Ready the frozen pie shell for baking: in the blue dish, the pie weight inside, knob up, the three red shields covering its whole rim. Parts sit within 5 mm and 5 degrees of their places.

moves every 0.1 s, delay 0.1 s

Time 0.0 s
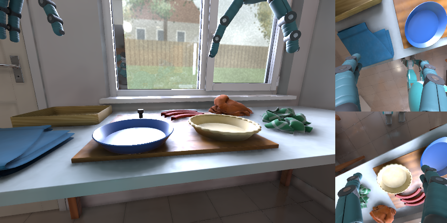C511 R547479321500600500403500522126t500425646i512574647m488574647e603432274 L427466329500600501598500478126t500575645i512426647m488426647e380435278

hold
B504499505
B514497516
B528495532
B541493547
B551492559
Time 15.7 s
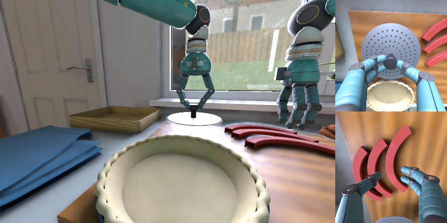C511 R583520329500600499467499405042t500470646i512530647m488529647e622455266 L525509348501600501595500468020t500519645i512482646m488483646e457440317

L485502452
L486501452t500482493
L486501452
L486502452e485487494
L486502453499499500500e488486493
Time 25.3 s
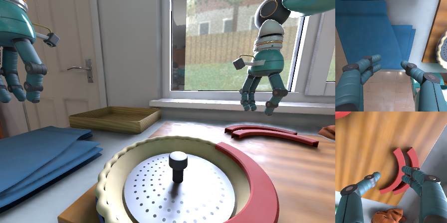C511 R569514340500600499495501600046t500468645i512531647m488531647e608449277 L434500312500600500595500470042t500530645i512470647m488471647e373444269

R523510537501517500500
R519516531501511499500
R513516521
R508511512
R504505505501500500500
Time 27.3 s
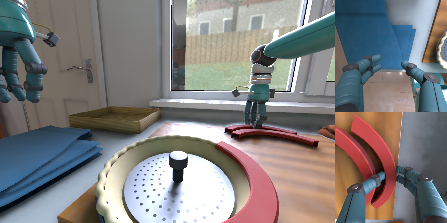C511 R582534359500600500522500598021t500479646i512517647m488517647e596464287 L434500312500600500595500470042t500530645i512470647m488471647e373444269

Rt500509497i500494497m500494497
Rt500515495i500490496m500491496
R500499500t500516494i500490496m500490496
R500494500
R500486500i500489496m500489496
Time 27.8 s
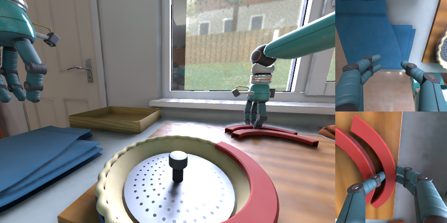C511 R582534359500600500522500598018t500480645i512516646m488516646e596464287 L434500312500600500595500470042t500530645i512470647m488471647e373444269

R500473500t500514495
R497463499
R488461494500499500500
R477466488500497500500e503477495 Le500500500
R465480483500495499500e503481495
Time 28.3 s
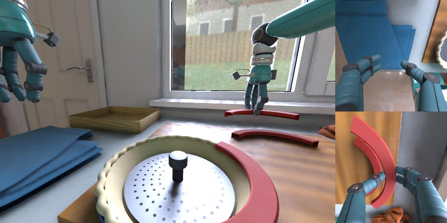C511 R578518358500600500520500598018t500480645i512516646m488516646e597456286 L434500312500600500595500470042t500530645i512470647m488471647e373444269

R457494479499494500500e501489498
R453501477499494500500
R453501478499494500500
R453500478500494500500
R453501478500494500500
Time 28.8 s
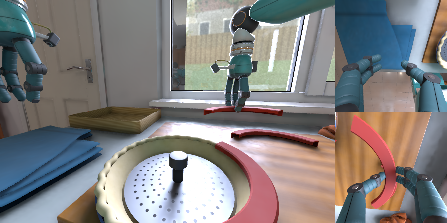C511 R555515347501600500510500600018t500480645i512516646m488516646e596450285 L434500312500600500595500470042t500530645i512470647m488471647e373444269

R453501478500494501500e485495506
R453501478499494501500e483495506
R454500477499494500500e479497508
R454501478500494500500e478499508
R453502478500493500500e474498508
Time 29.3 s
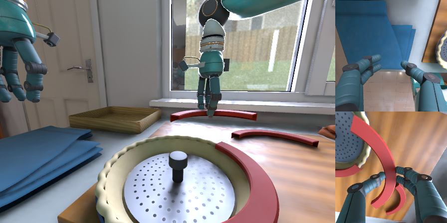C511 R529515335501600500498500600018t500480645i512516646m488516646e588448289 L434500312500600500595500470042t500530645i512470647m488471647e373444269

R454502478500494501500e472498508
R458506480499495501500
R463509483500496500500
R474511488500497500500
R485508492
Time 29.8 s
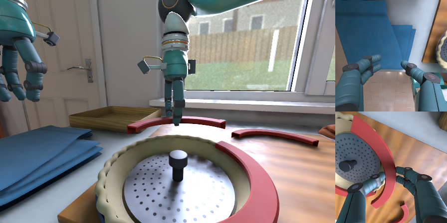C511 R506518324501600500488500599018t500480645i512516646m488516646e574448293 L434500312500600500595500470042t500530645i512470647m488471647e373444269

R494504497
hold
R500500500
hold
R500501500
R501504500
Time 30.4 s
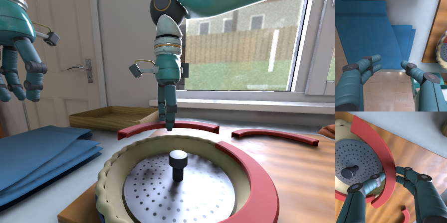C511 R504519323500600500488500599018t500480645i512516646m488516646e571449293 L434500312500600500595500470042t500530645i512470647m488471647e373444269

R501508500500501500500
R501512500
R501514500
R500513500
R500509500
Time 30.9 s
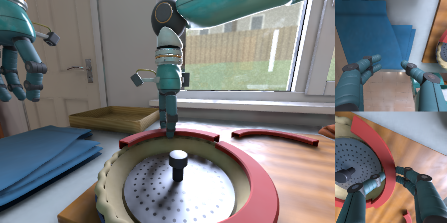C511 R504525323500600500489500599018t500480645i512516646m488516646e571452294 L434500312500600500595500470042t500530645i512470647m488471647e373444269

R500505500
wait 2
R500500500
Rt500511496i500492497m500492497
Rt500504499i500497499m500497499
R500499500t500499500i500501500m500501500
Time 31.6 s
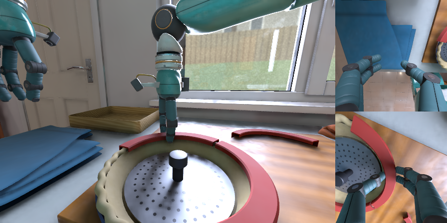C511 R504527323500600500489500599019t500480645i512516646m488516646e571454294 L434500312500600500595500470042t500530645i512470647m488471647e373444269

R500498500t500498500i500502500m500502500
R500496500t500497500i500503500m500503500
R500492500t500496500i500504500m500504500e499492499
R501486500t500489500i500512500m500513500
R506475501500501500500t500492500i500512500
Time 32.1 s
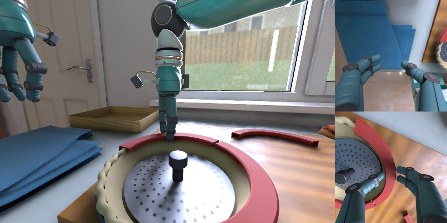C511 R504524323500600500489500599028t500475645i512520646m488520647e571453294 L434500312500600500595500470042t500530645i512470647m488471647e373444269

R513467503500502500500
R528473509500505500500
R542486513500507500500t500499500
R549496515500508500500e535495489
R550499516500508500500
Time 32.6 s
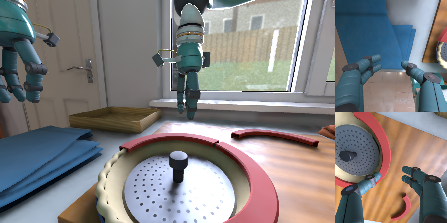C511 R519513327500600500497500600046t500468645i512531646m488531647e581447291 L434500312500600500595500470042t500530645i512470647m488471647e373444269

R549500515500508500500
R551501515500509500500
R551501516500509500500
R550501516500509500500
R550501515499508499500e519501489
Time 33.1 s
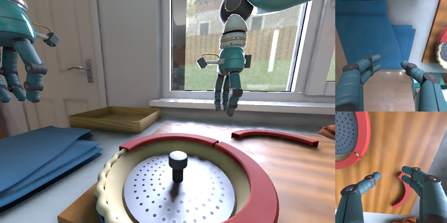C511 R546513335499600500513500599046t500468645i512531646m488531647e598447284 L434500312500600500595500470042t500530645i512470647m488471647e373444269

R551501515499508499500e518500488
R549501515500508500500e515502491
R548504515500508500500e514505491
R544511514500506500500e510508495
R537517511500504499500
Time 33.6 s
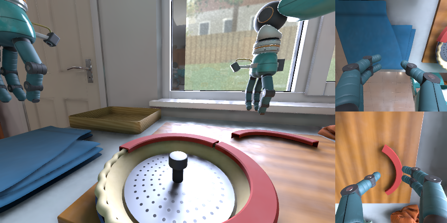C511 R573515343500600499528501596046t500468645i512531646m488531647e607449278 L434500312500600500595500470042t500530645i512470647m488471647e373444269

R525517508
R513513505
R505506502
hold
hold
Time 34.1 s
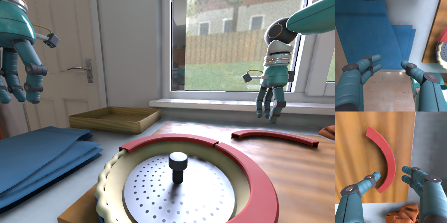C511 R583522346500600499530501595046t500468645i512531646m488531647e609454278 L434500312500600500595500470042t500530645i512470647m488471647e373444269

hold
R500511500t500505500i500496500m500495500
R500521500501500500500
R500525500t500505500i500496500m500495500
R500522501t500505500i500496500m500495500
R500517500t500505500i500496500m500495500
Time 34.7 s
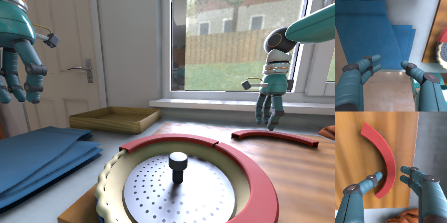C511 R583529346500600500530500595038t500472645i512528646m488527646e609457278 L434500312500600500595500470042t500530645i512470647m488471647e373444269

R500511500t500504500i500496500m500495500
R500507500t500504500i500496500m500495500
Rt500504500i500496500m500495500
R500501500t500504500i500496500m500495500
Rt500504500i500496500m500495500
